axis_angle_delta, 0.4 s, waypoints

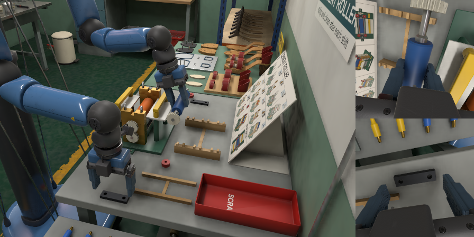R 459 -282 887, 0 0 -100, -100 0 0, 92. L 565 35 991, 32 -1 -95, -95 0 -32, 35. Base. Camera 745 -787 1467, -18 82 -54, 97 24 3

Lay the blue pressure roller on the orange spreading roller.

right position: 0.0 0.0 0.0
left position: -9.2 -0.2 3.0; rotation: -0.06 1.00 0.00 5.5; gripper: 2.2
